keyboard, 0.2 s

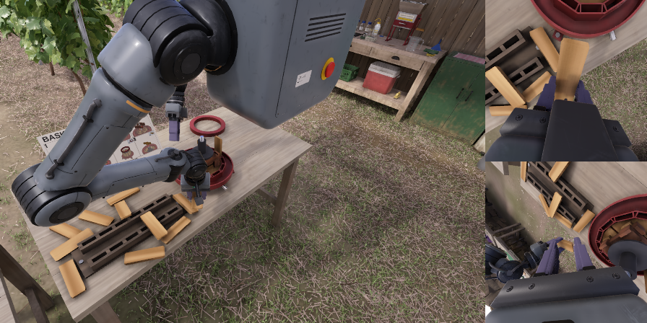R -213 554 786, 2 81 -58, -1 58 81, 31. L -109 696 633, -1 96 27, 100 -1 8, 39. Base. Camera 1610, 5 63 77, 100 -8 0

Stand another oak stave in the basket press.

R> a1 s2 z3 L> a28 r8 w7 i9 x39
